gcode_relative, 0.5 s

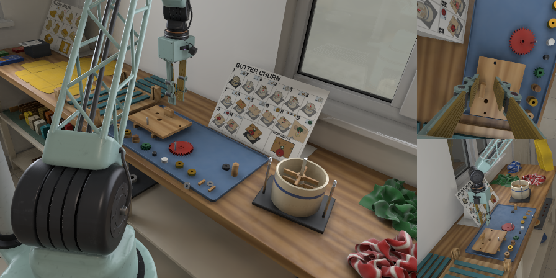R 724 476 143, -1 -2 -100, -100 -4 1, 38. Base. Camera -148 -395 716, 67 53 -53, 65 -76 7

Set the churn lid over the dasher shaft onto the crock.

G91 G1 X3.7 Y43.7 Z-38.2 A-0.1 B0.0 C-2.5 S37.6
